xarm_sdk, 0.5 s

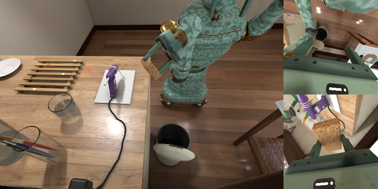R 655 -328 1047, 69 -65 -32, 23 61 -76, 61. L 411 -34 1117, 0 0 -100, 0 100 0, 110. Camera 1052 -320 1381, -61 -9 -78, -8 100 -5
right.set_servo_cartesian([655.3, -328.2, 1047.0, -113.1, 34.8, -147.1])
right.set_gripper_position(470)
left.set_servo_cartesian([410.8, -33.8, 1117.5, -180.0, -0.1, -180.0])
left.set_gripper_position(850)

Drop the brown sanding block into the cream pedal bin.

right.set_servo_cartesian([679.5, -254.8, 953.1, -112.6, 23.2, -140.7])
right.set_gripper_position(395)
left.set_servo_cartesian([410.6, -34.0, 1117.6, -180.0, -0.1, -180.0])
